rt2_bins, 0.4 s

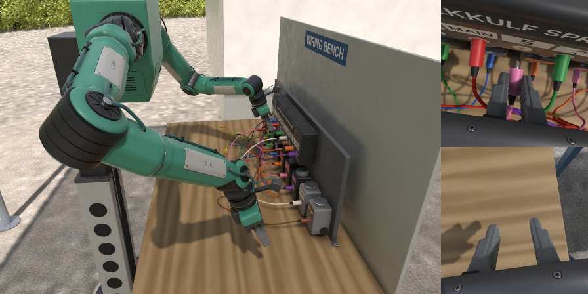R 431 -454 174, 42 0 -91, 0 -100 0, 36. L 587 198 209, 42 1 -91, 1 -100 0, 14. Base. Camera 280 -1105 755, 6 90 -44, 100 -7 -2

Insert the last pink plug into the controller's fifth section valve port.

0 128 128 128 128 128 128 171 132 127 128 128 128 126 255 128 128 128
